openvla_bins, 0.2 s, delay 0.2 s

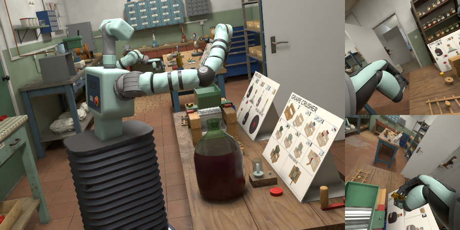R 257 -265 1834, -9 91 41, 45 -33 83, 10, tips 13 27 104, 20 50 105, 5 50 105. L -57 -276 2228, 58 81 2, -79 57 -22, 0, tips 18 -37 67, 15 -39 104, 5 -37 62. Base. Camera 1409, -15 -95 -27

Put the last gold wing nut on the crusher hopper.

130 141 132 128 128 128 0 128 128 128 128 128 128 128 128 128 130 141 132 128 128 128 0 128 128 128 128 128 128 128 128 128 128 128 128
